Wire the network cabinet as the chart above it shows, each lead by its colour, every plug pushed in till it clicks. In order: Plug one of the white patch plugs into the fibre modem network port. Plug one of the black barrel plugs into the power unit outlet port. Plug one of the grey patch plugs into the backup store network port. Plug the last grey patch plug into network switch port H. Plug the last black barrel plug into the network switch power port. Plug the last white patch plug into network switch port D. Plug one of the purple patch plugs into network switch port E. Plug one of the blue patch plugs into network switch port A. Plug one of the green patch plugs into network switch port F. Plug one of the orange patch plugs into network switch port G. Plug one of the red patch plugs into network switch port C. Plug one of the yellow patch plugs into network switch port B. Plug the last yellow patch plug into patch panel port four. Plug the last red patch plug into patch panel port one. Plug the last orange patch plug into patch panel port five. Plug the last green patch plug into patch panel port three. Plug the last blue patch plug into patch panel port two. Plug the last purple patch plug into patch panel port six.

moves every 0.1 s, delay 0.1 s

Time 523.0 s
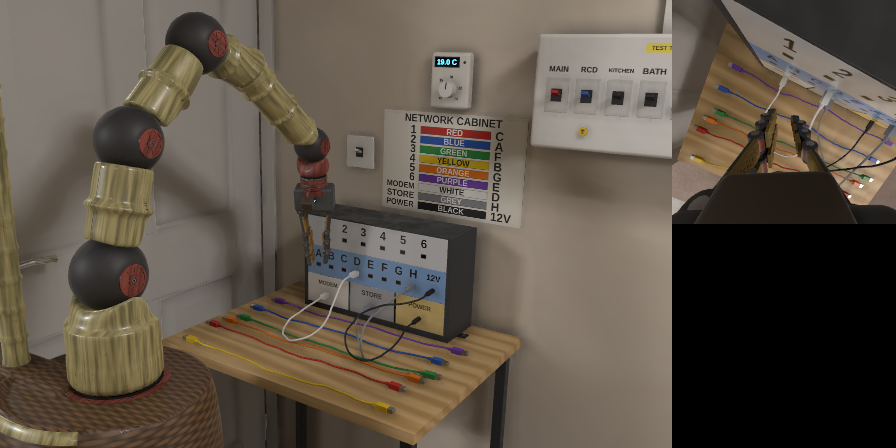C515 R487627646505599513600496491022e435502563

R475510510499481500500
R477513512499481499500
R479515514499481499500
R481516515499481499500
R482516517500482499500
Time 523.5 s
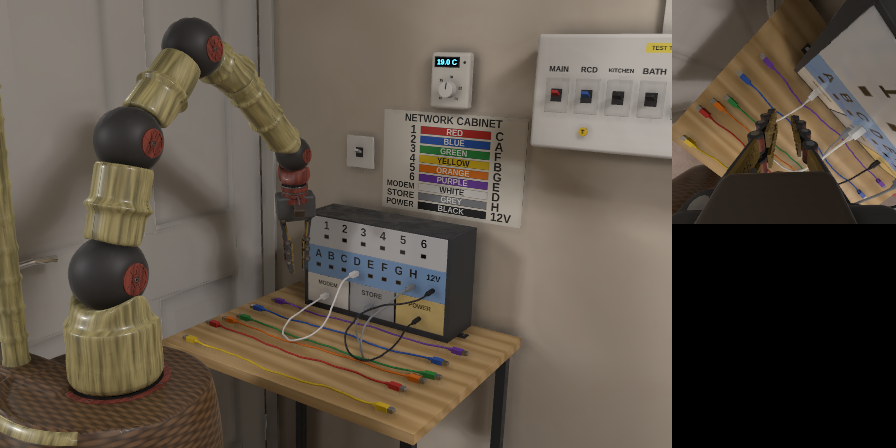C515 R475634653502599512597495525022e432504568

R484516518500482498500
R486515520500481498500
R488515521500481499500
R490515522501481499500
R493516522501481498500
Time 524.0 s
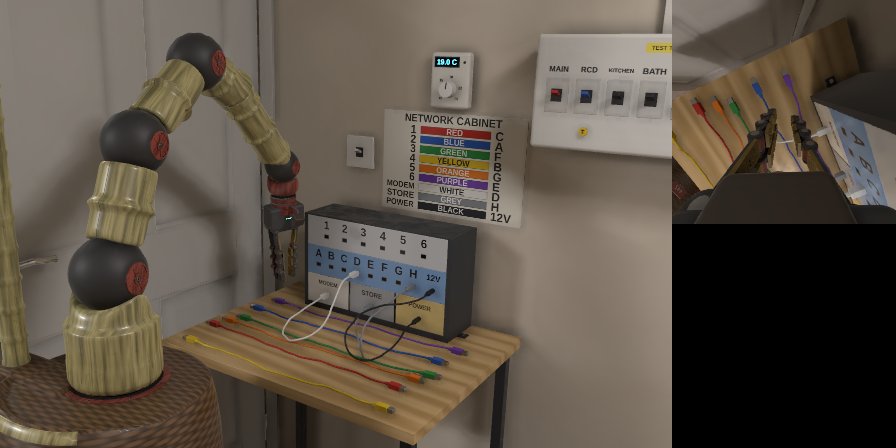C515 R467643664501599511582493556022e432510578

R494516522501482498500
R496517520501483498500
R497518517501485499500
R498518512501488499500
R500515508501492499500
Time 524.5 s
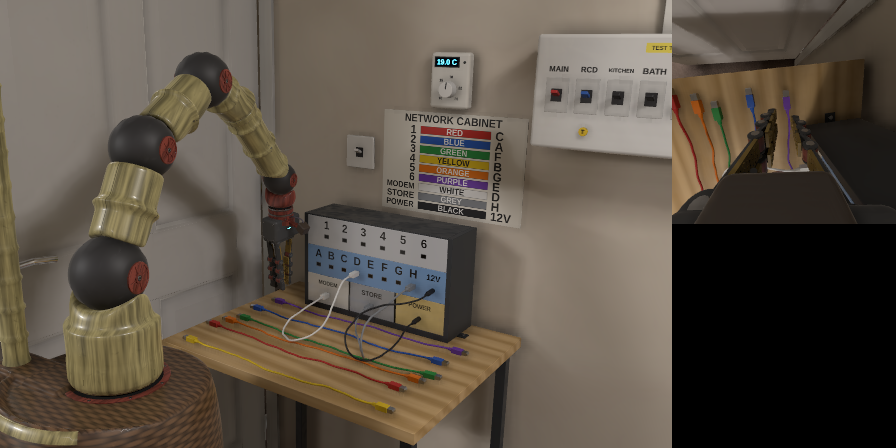C515 R465652674500599512563491577022e433519588

R500511503501496499500
R500506501501498500500
hold
hold
hold
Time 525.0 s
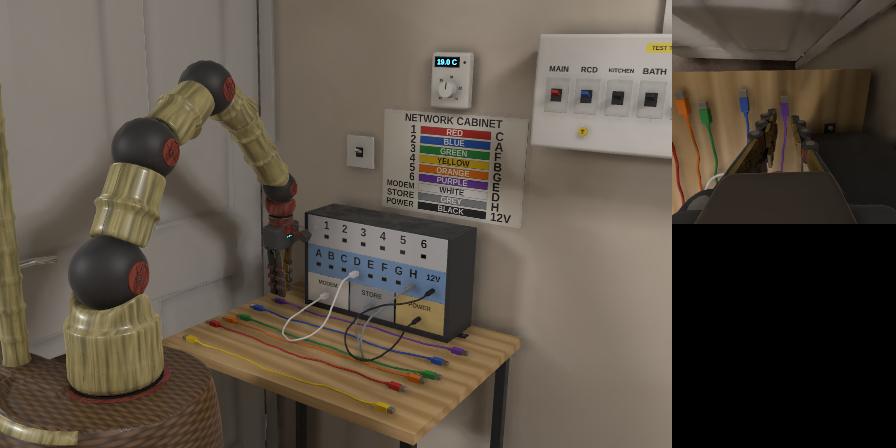C515 R464658677500599512556490582022e434523592

hold
R501503500
R502508501
R502514501500501500500
R501516500
R500512499
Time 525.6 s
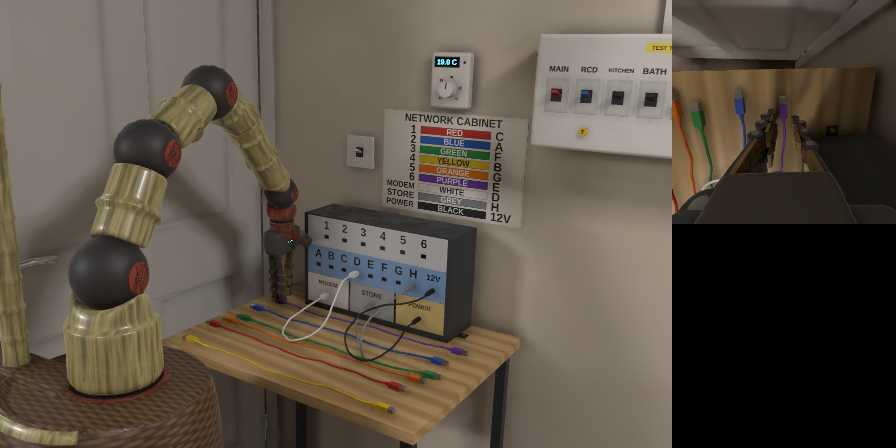C515 R465662678500599512557490581022e434525593

R500507499
hold
hold
R500499498500500500477
hold
hold
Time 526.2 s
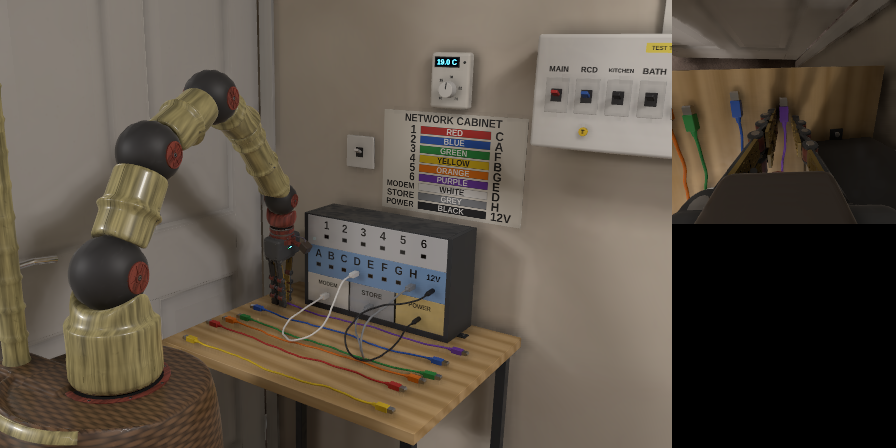C515 R465665678500599512557490581022e435527595

hold
hold
hold
hold
hold
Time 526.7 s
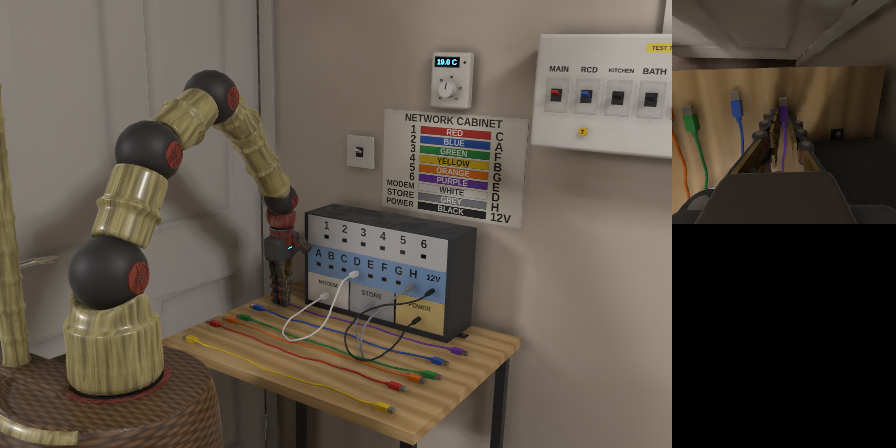C515 R465666678500599512557490581014e435528595

hold
hold
hold
R500495498
R498491496
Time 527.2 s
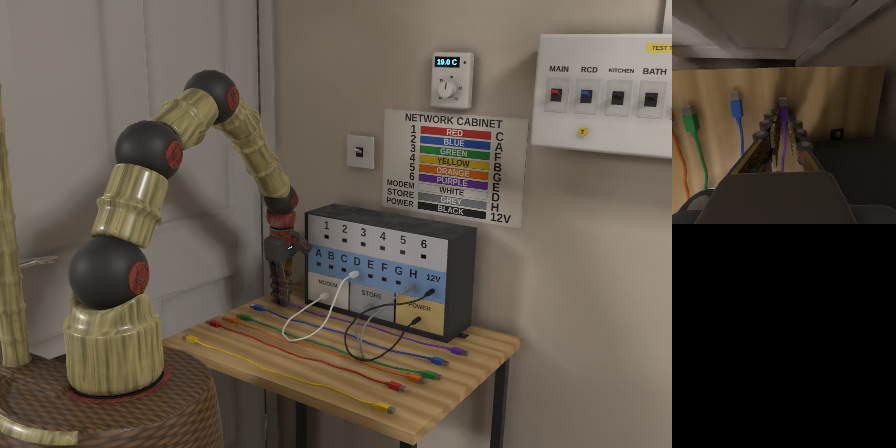C515 R465666678500599512557490581012e435528595

R496486489501501500500
R493483480500502500500
R490481469500504500500
R487481460500506500500
R486483453500507500500
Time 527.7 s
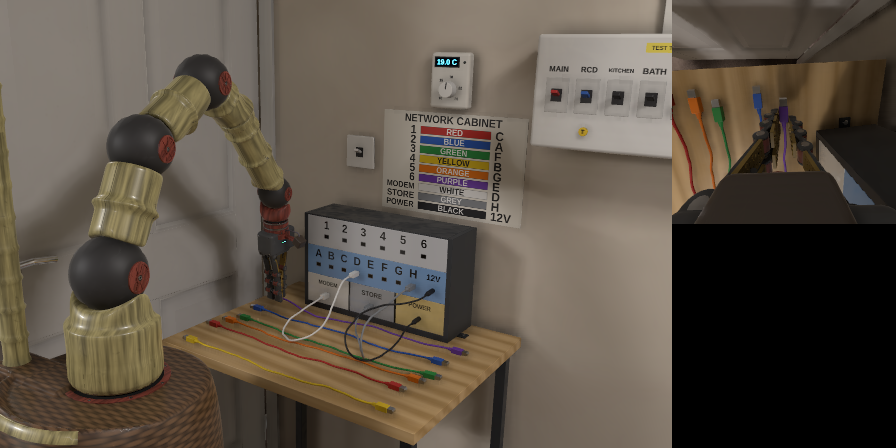C515 R461659668501599513560489579012e432520588

R485485448499508500500
R485486446499509501500
R484487445499509501500
R484487445499509501500
R485487445498509500500
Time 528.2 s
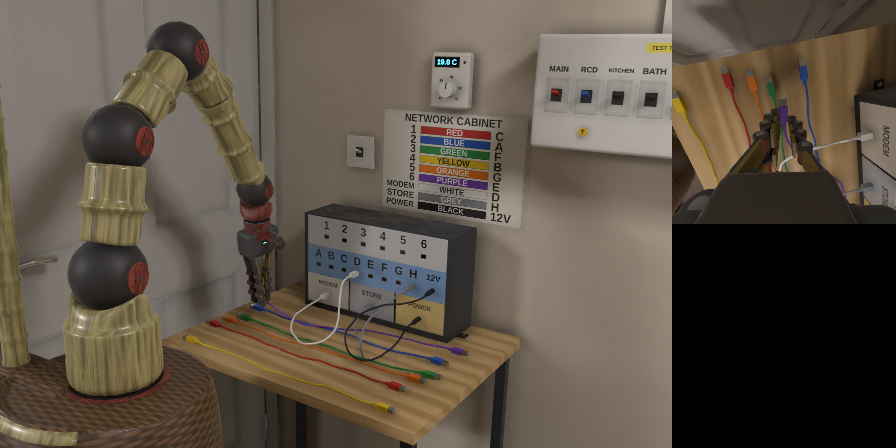C515 R454652644503599514571488570012e425505569

R490485450498511500500
R497484455499512501500
R507482463499514501500
R517481471499517500500
R526479480499519500500
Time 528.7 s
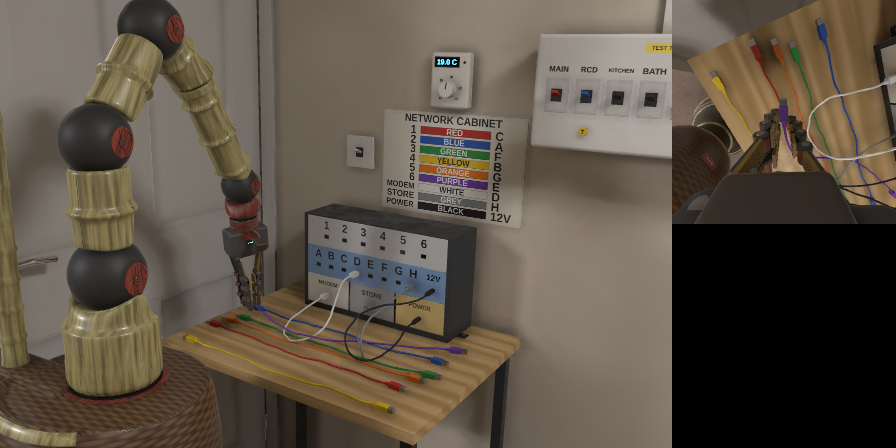C515 R452644619505599512585489552012e419496550

R532478487499520500500
R536476493499520500500
R537476497499520500500
R537477501499520500500
R538478505500520499500
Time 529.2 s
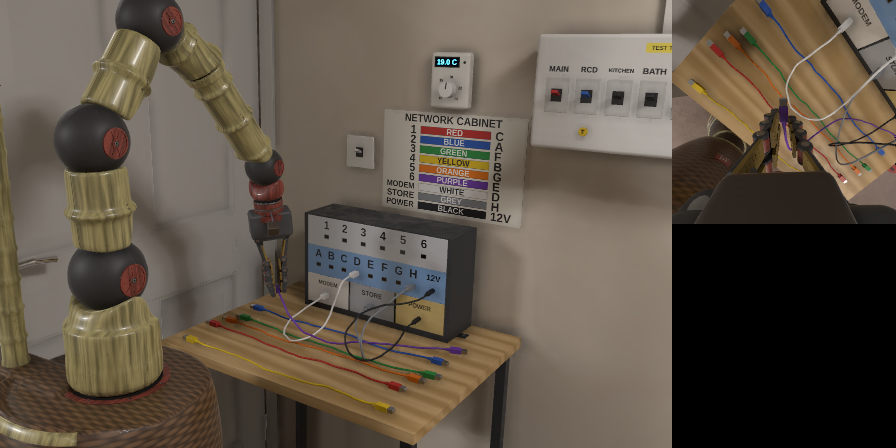C515 R466634614508599509597490523012e421493543

R539481509500520499500
R539485512500520499500
R539491515500520499500
R539495518500520499500
R539497520500520500500
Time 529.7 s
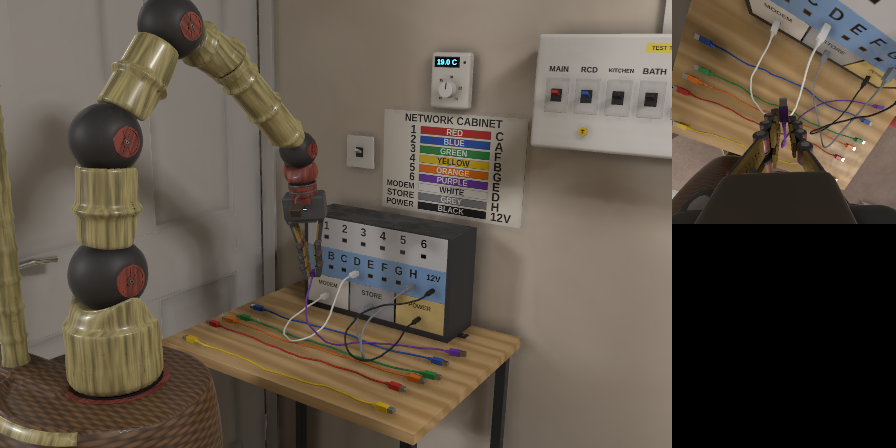C515 R486626619511599506599490487012e428495548

R538499522500520500500
R535504524500519499500
R532509524501518498500
R527515521501516499500
R522518517501513499500
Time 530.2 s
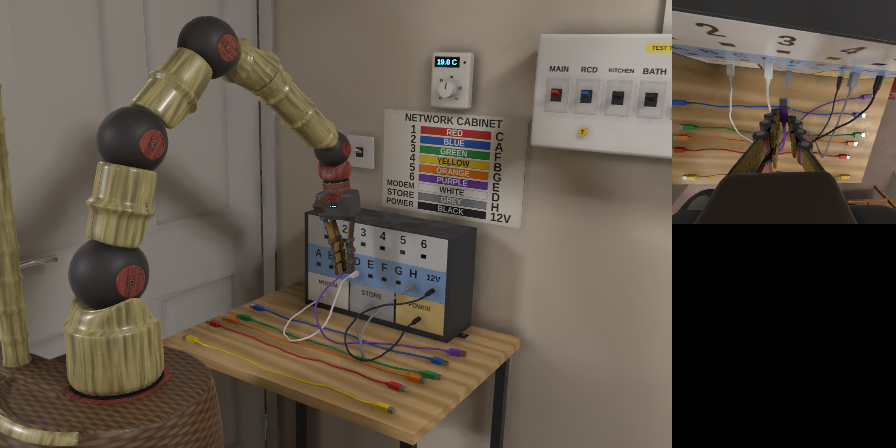C515 R505628632512599500588490454012e441503562

R515517513501508499500
R510514509501504499500
R505508505
R503504502
R501501501
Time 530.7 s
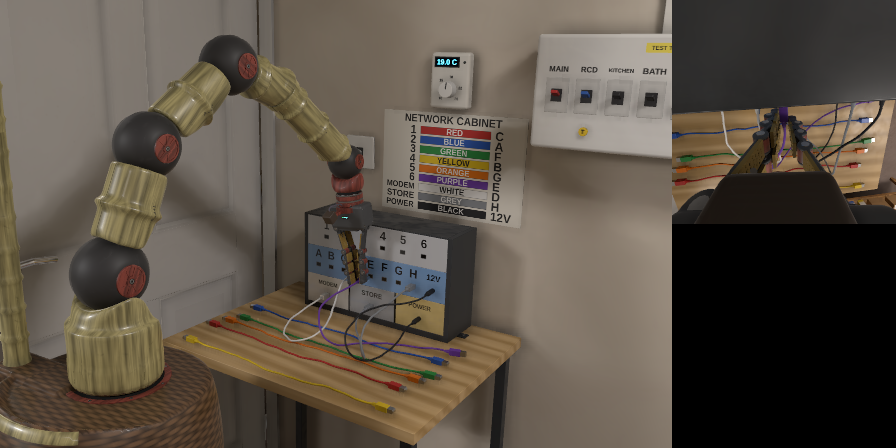C515 R513637638512599499581490442012e448511570

hold
hold
R499498499
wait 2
R501498500502500503500
R502497501504500506500
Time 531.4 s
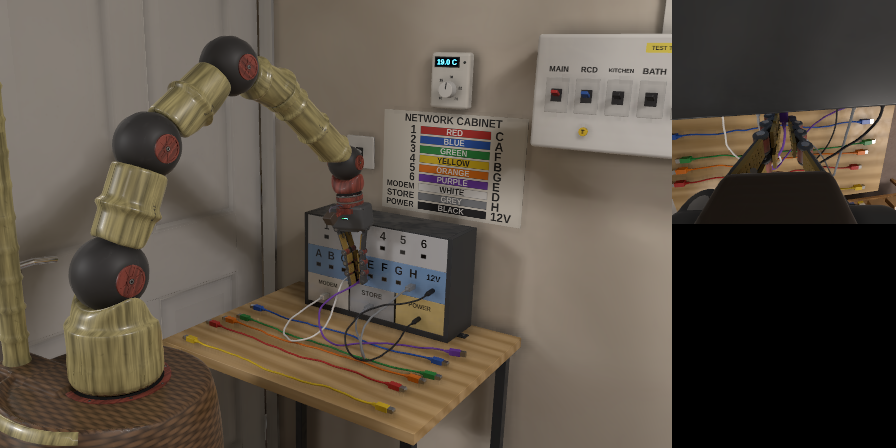C515 R513637639513599500581489442012e448511570

R503497502
R503497503
R502498503
R502498503
R503499504
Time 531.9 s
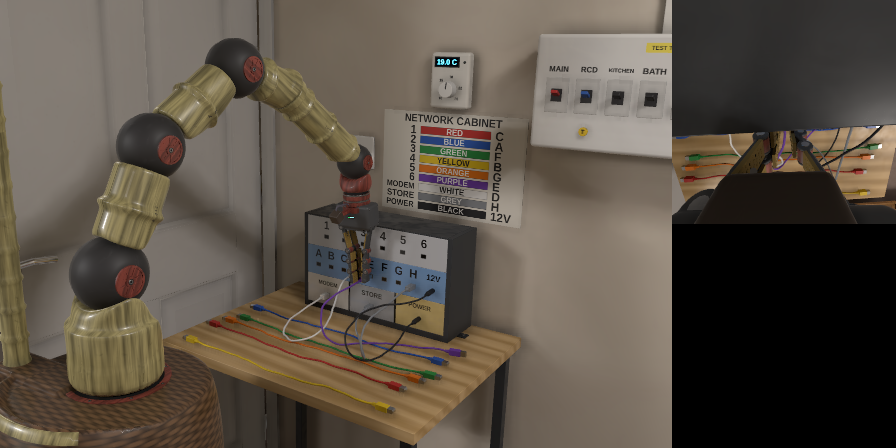C515 R515637641507600503581496442012e450513570

R504498505
R505498506
R506498508
R506497508
R507497510
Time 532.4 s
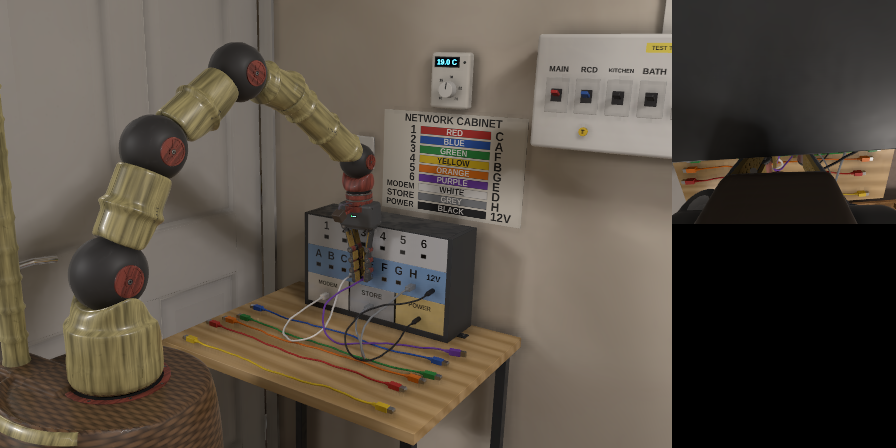C515 R516637643507600502581496442012e452515572

R507497509
hold
R503497503
R501498501
R500498499
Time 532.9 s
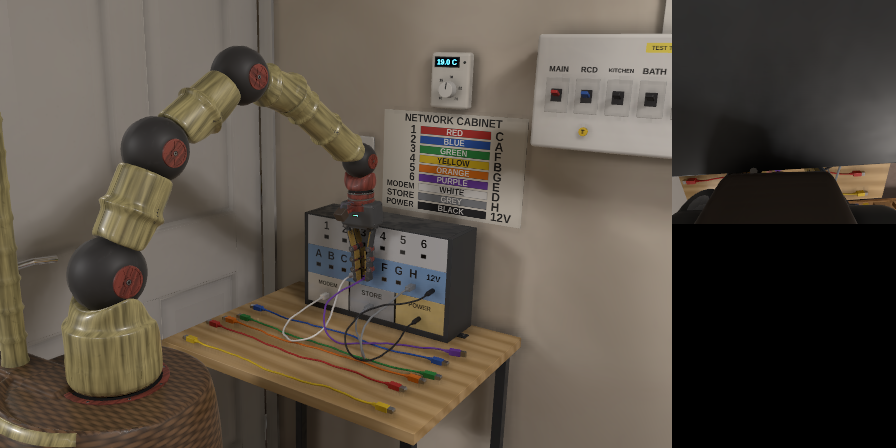C515 R517637644506600501581496442012e453516574

R499498497
hold
hold
R499498498500500500500
hold
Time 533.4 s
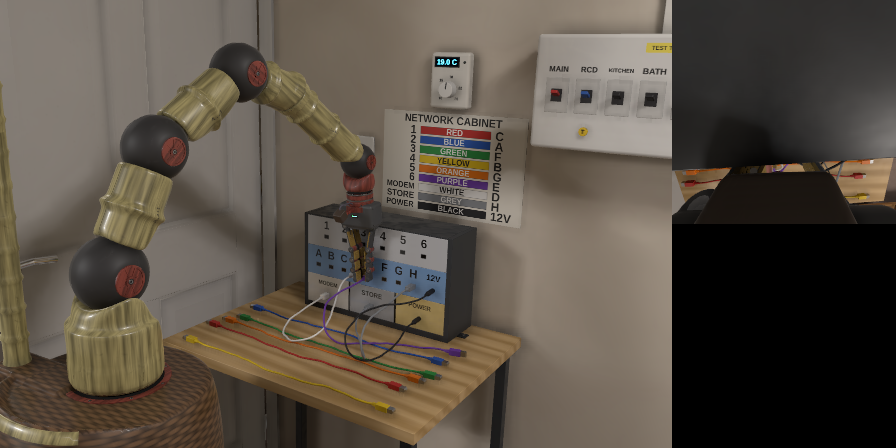C515 R517637644507600503581496442012e452514572

R499498498500500500510
hold
hold
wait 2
R499498499
hold
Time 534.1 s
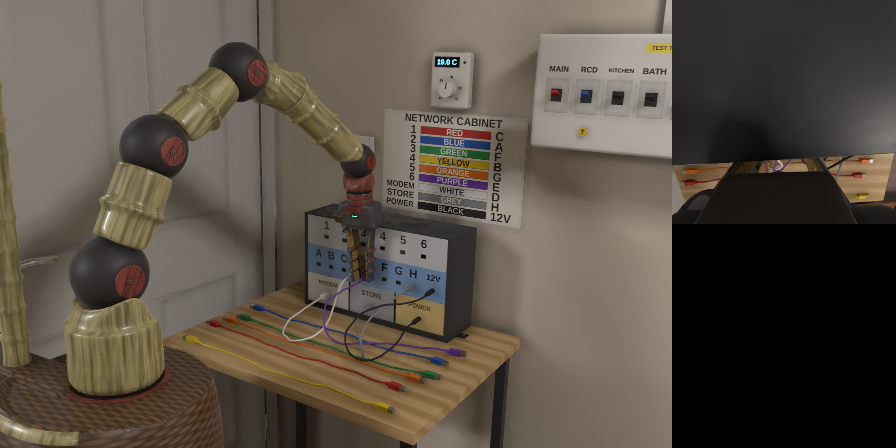C515 R517637643507600503582496442023e452514572

hold
R499497499
R499494498
R497488498500498500500
R493482497501495500500
R488480496501492500500
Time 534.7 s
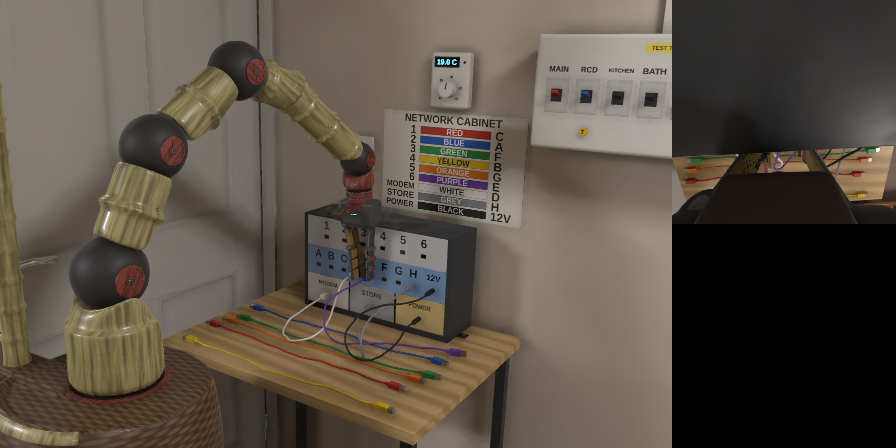C515 R516635643507600503582496443022e451513571

R482480495501488500500
R477484496501484500500
R472489497501482500500
R468494499501482500500
R466497501501481500500
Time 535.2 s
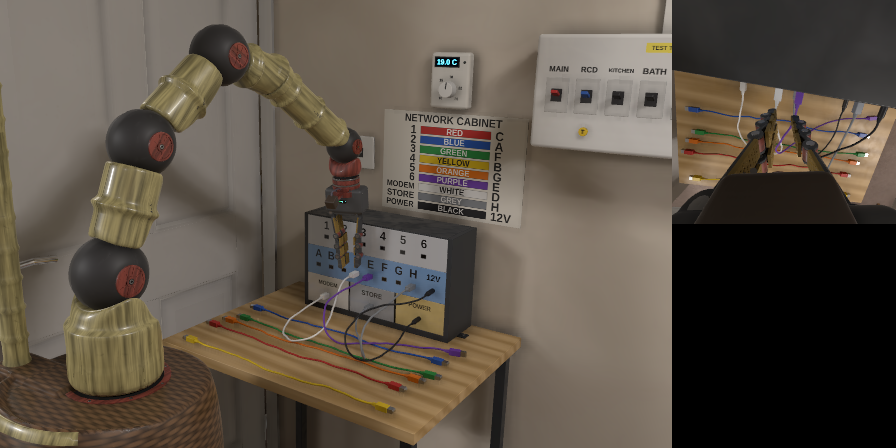C515 R507627641506600507593496463022e444506565

R466498503501481501500
R466499505501481501500
R467501507502481501500
R468504509502481501500
R470507509501481501500
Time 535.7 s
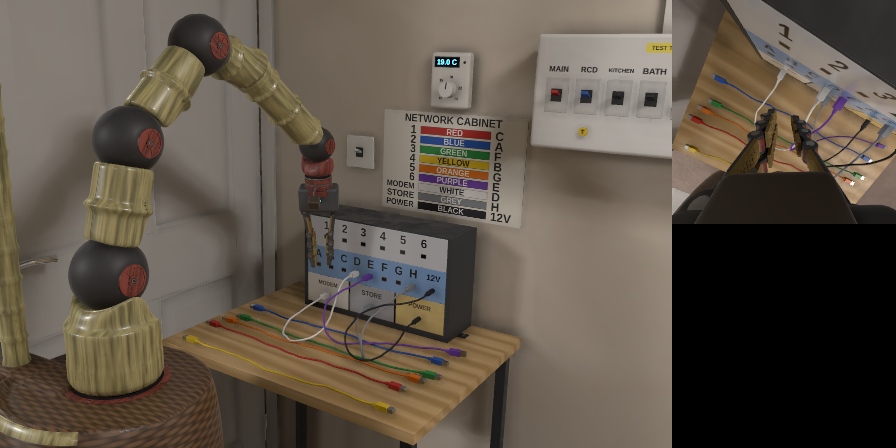C515 R489627644503599511600497497022e436502562

R472510511501482501500
R473514511501481501500
R474517511501481502500
R475518512502481502500
R476518513502482501500
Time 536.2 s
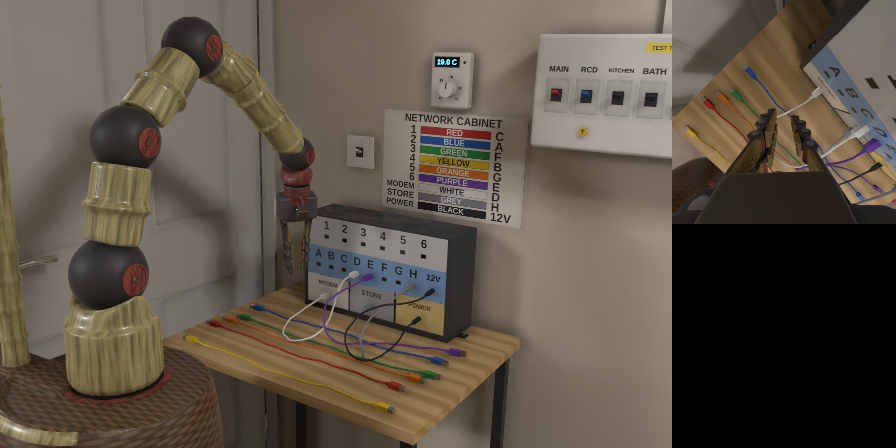C515 R474634650498599512595498531022e433504567

R476518513502481501500
R477518514501481501500
R478518515501481502500
R478519515501482502500
R479519515502482502500
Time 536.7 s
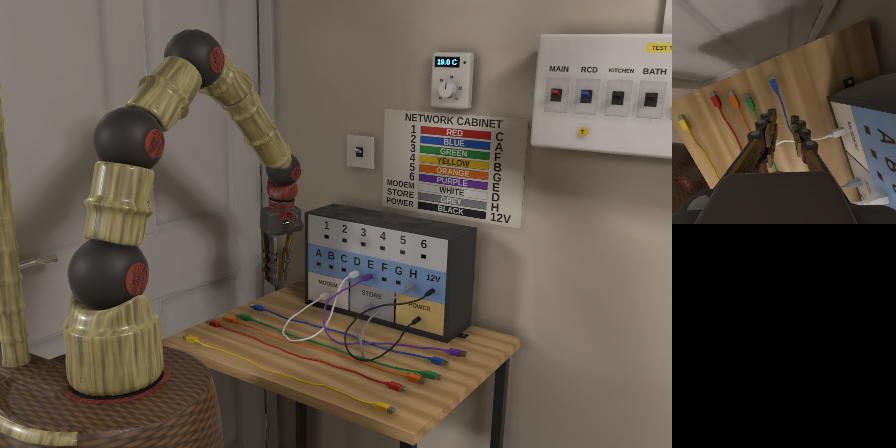C515 R462644657492599512579500561022e432510575

R481519513502483501500
R485518511501486501500
R490517507501490501500
R495513504501494501500
R498508501
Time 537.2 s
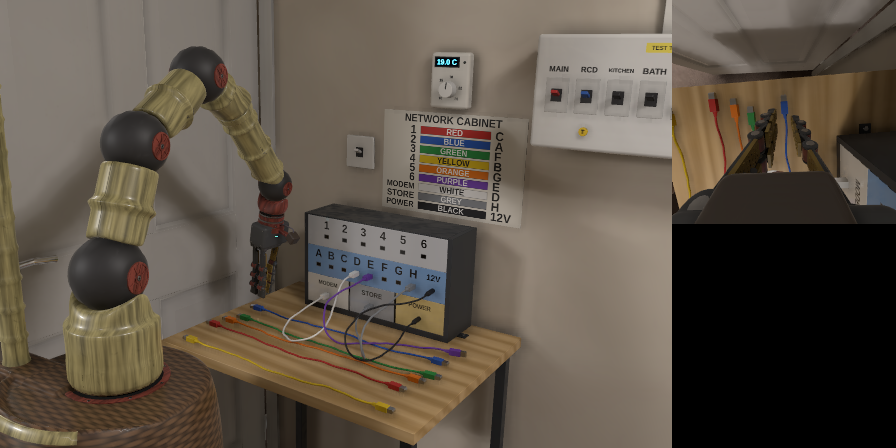C515 R453654664487599510561500579022e432517584

R499504499
hold
hold
hold
hold
hold
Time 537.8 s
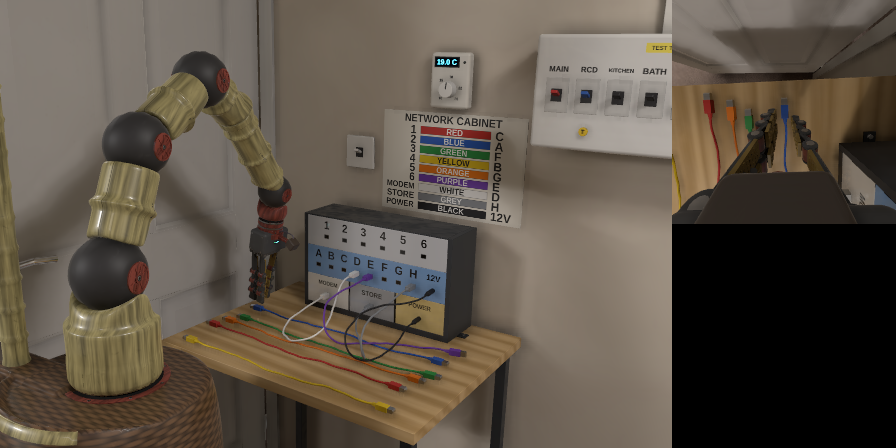C515 R452658665486598510558500581022e432519585

R501498499
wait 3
R501502499500499500500
R501508499
R501514499500499500500
R501516499
R501512499
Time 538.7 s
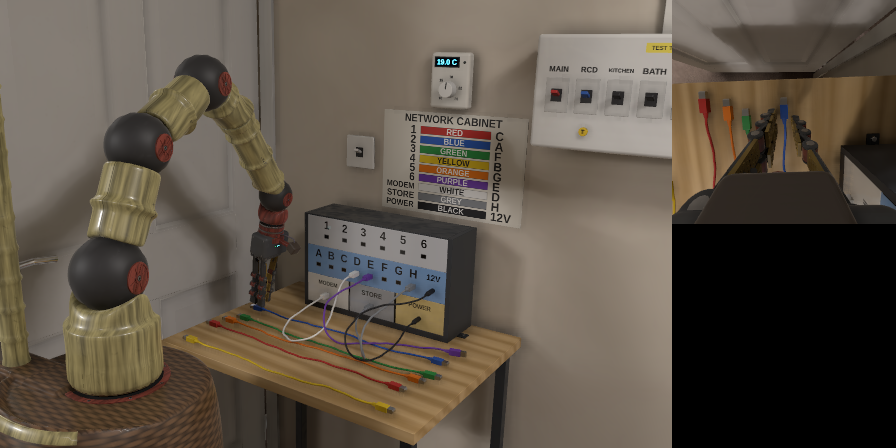C515 R452661665486599510557500582022e433521587

R500507499
R500501499
hold
R500498498500500500477
hold
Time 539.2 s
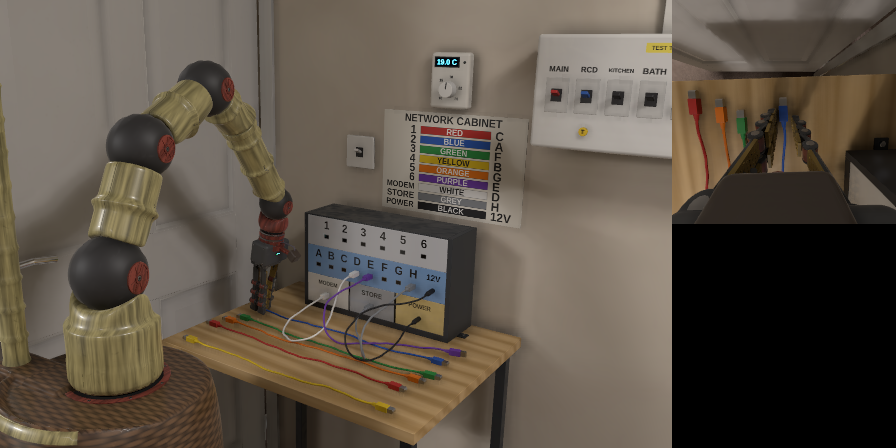C515 R453665665486599510557500582022e434523589

hold
hold
hold
hold
hold
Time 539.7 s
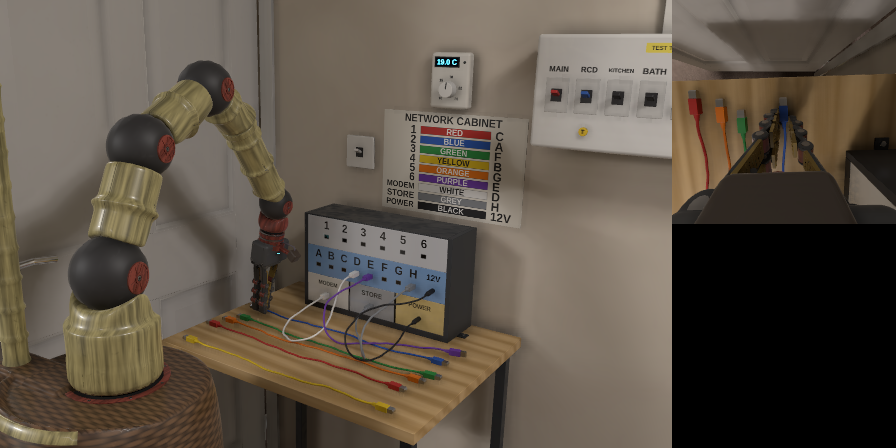C515 R453665665486599510557500582013e434523589

hold
hold
hold
hold
R500495499
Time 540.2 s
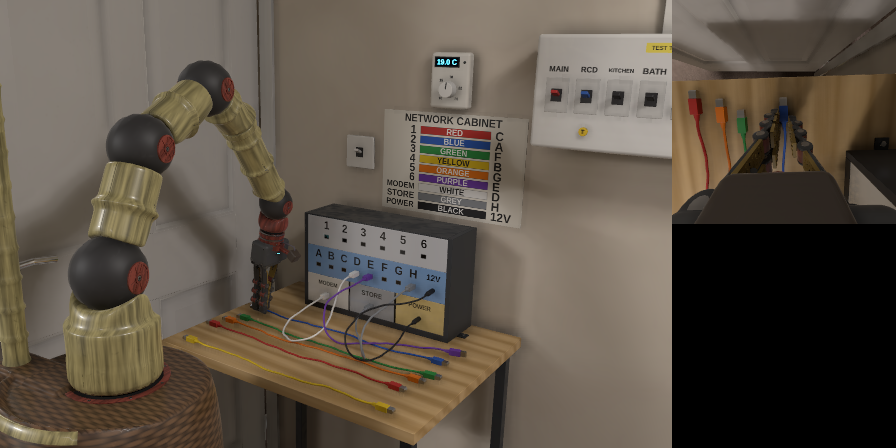C515 R453665665486599510557500582012e434523589

R500491499
R500485499500502500500
R500481497500504500500
R499478496500508500500
R498477495500512500500
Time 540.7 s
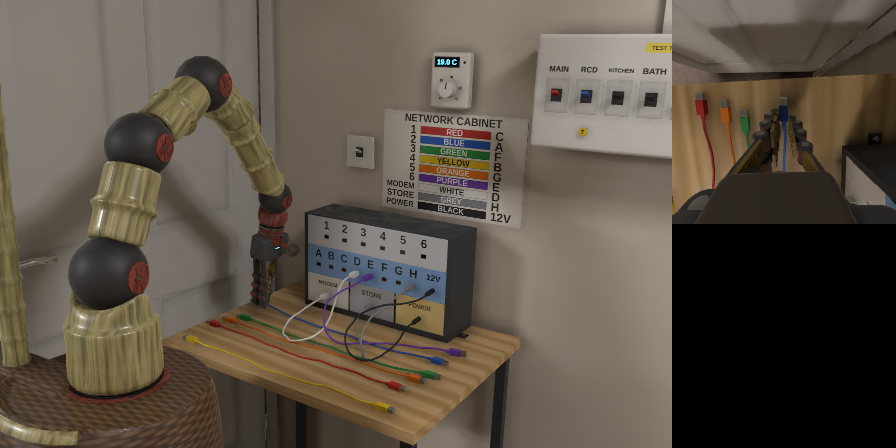C515 R453661665486599510560500580012e433520586

R497478493500516500500
R497480491500518501500
R496483489500518501500
R496484487500518500500
R495485485500519500500
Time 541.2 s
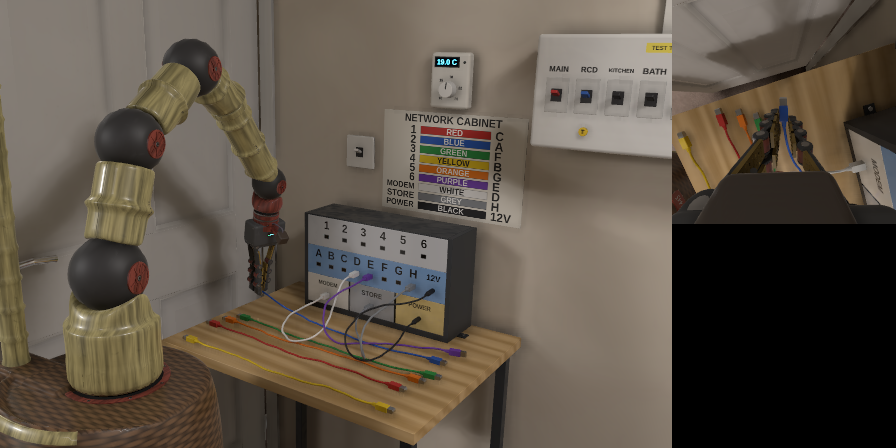C515 R451651662489598514579500561012e429512579

R495485483499519500500
R498485481499519500500
R500485481500519500500
R504486481500519500500
R507487482499518500500
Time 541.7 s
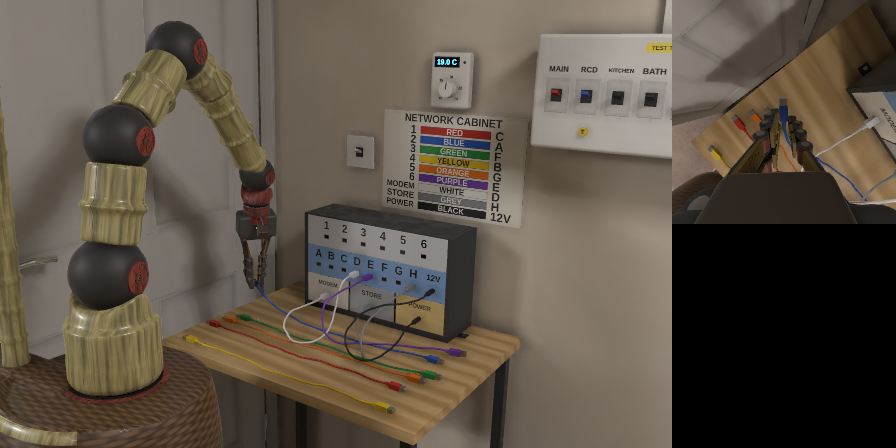C515 R449644653495598517595500530012e424504569

R512489484499519501500
R517490488500519500500
R521491493500519500500
R524491497500518500500
R525492502500519500500
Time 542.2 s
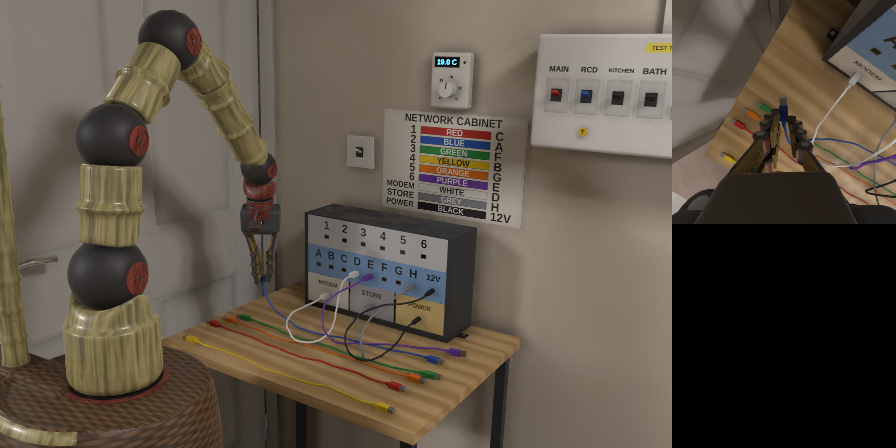C515 R456639647500598518600500497012e424501562

R525492507500519500500
R525491510500519499500
R525491512500518499500
R524491514500518500500
R524492516500517500500
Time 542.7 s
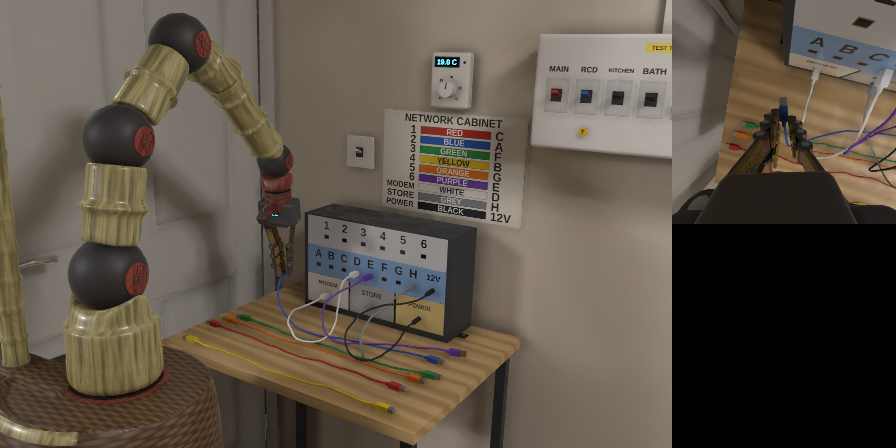C515 R469635651506599516593500463012e428502565

R522495516500514499500
R518499515500511499500
R513504512500507500500
R509505509501503500500
R505505505
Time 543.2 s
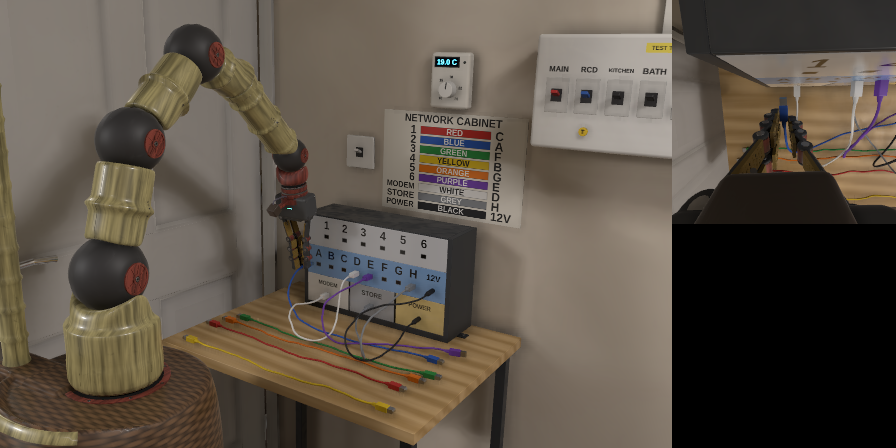C515 R479634660510599513582500443012e433507572

R503502502
hold
hold
R500499499
hold
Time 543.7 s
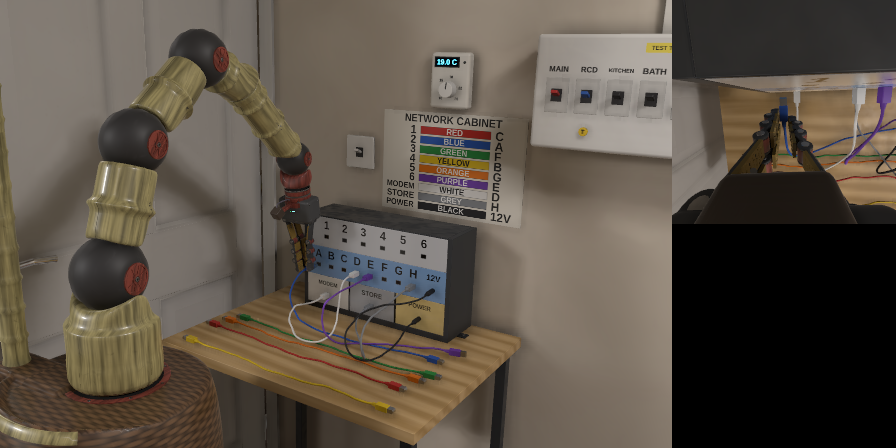C515 R481636661510599514582500443012e434508574

hold
hold
R501498500500501499500
R503497501
R503498503
R504498503
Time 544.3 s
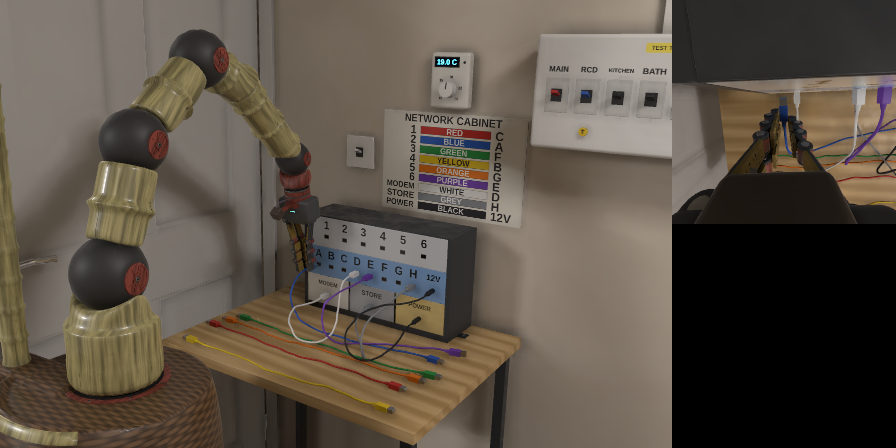C515 R481636662511598514581499442012e434509575

R504499503
R504498503501500500500
R503498503
R504498504
R505498506
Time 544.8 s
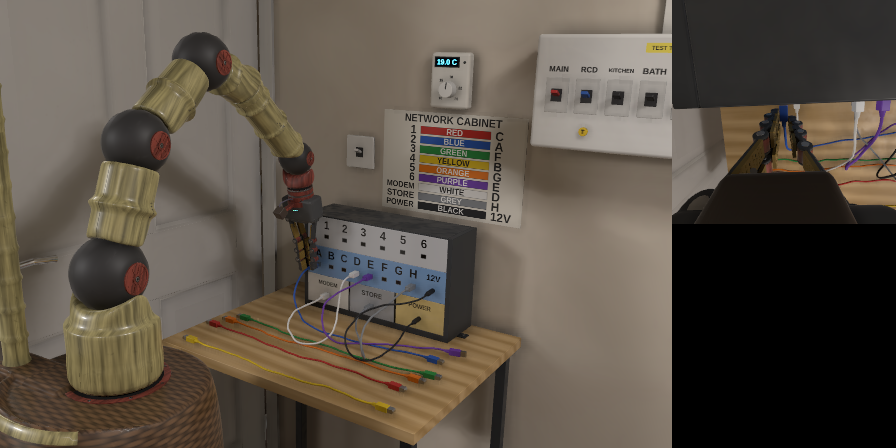C515 R483636664511598514581500442012e435510576

R507497508
R507497508
R508497510
hold
hold
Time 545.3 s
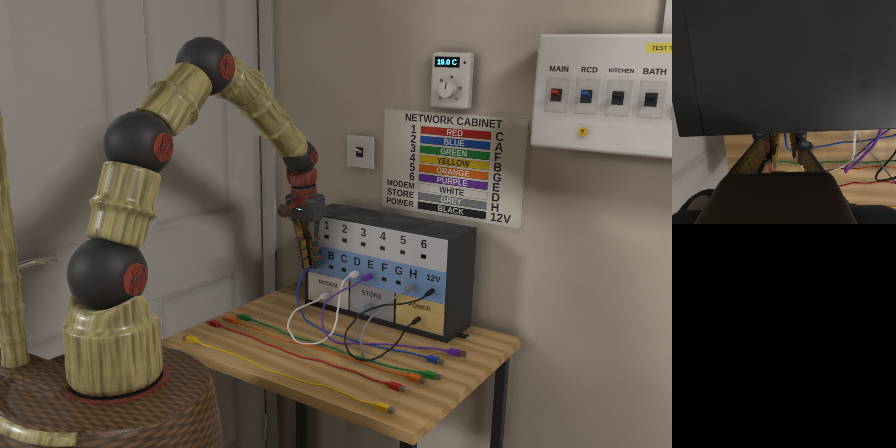C515 R484636666510599512581499442012e436512579

R503498503
R502498501
R500498499
R499498498
R499498497501500499500
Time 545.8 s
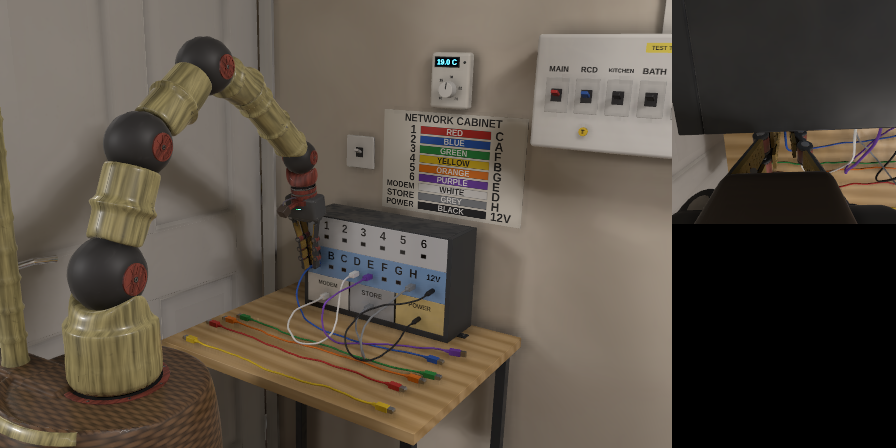C515 R484636666510599514582500442012e436512578

hold
hold
hold
R500498498500500500510
Re503498506
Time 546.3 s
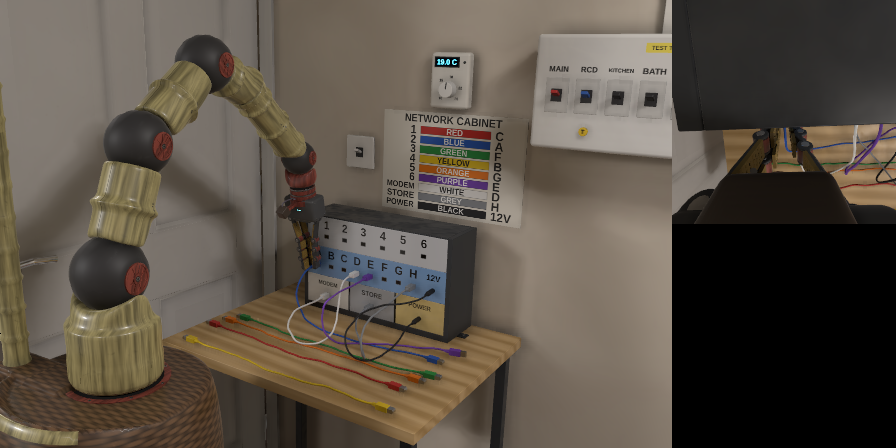C515 R484637666511598514582499442012e435511577

hold
hold
hold
hold
R500498498
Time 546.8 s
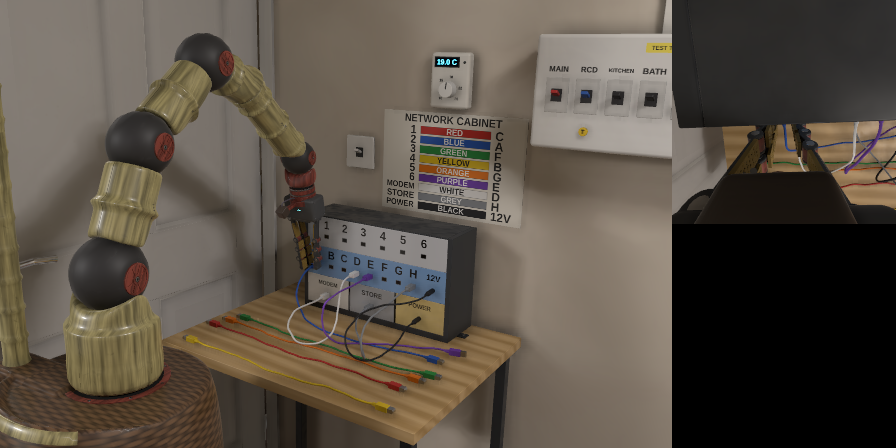C515 R484636666511598514582499442022e436510578

R500495497
R500491496500501500500
R501485491500503500500
R503480484500506500500
R508479474500510500500
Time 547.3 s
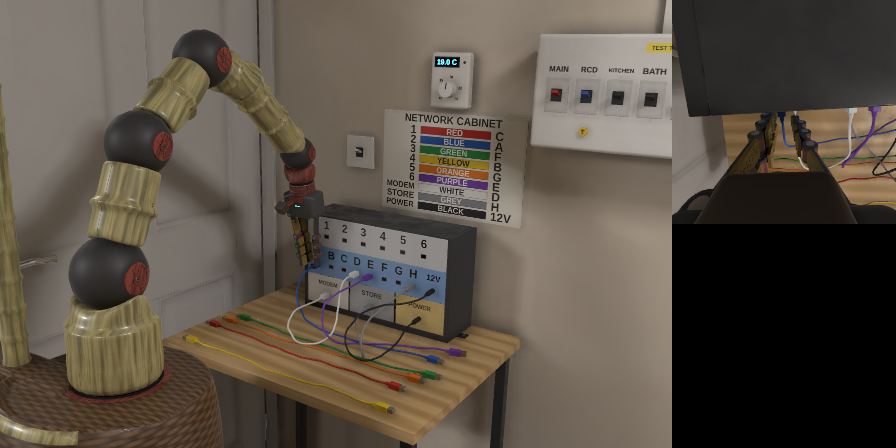C515 R484633664512598514580499440022e435509576

R513481465500513500500
R519488458500516500500
R524493454500517501500
R527498453500518501500
R529498453500518500500
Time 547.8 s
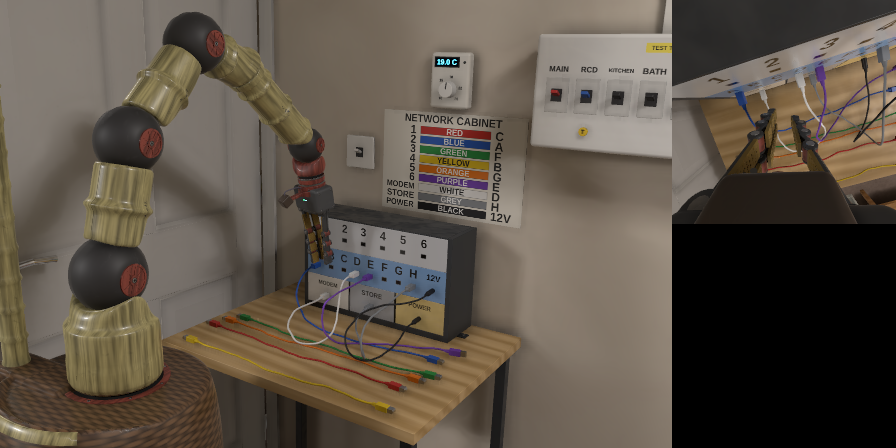C515 R493626644514598511562500421022e434502564

R530499453499518500500
R531498454499518500500
R532499455499518500500
R533499456499518500500
R534499456499518500500
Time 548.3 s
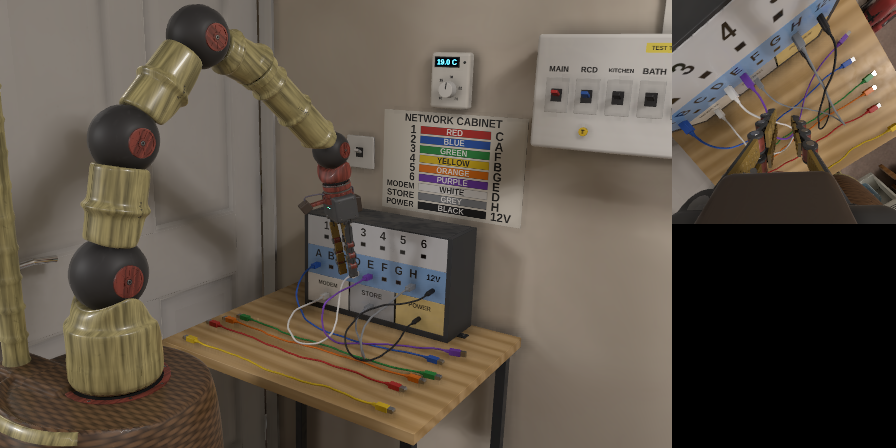C515 R509626621516598506533501406022e438499554

R534498457499518499500
R534498457499518499500
R534499457499518499500
R534500458499518500500
R533503459500518500500
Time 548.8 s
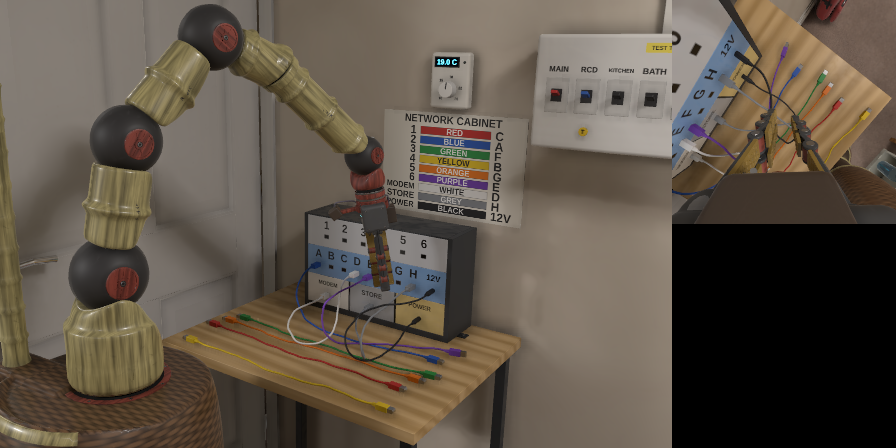C515 R527626599517598500501500400022e444499547

R530510463500518499500
R526518467499518499500
R520529473499518499500
R515539479499518499500
R511544484499516499500
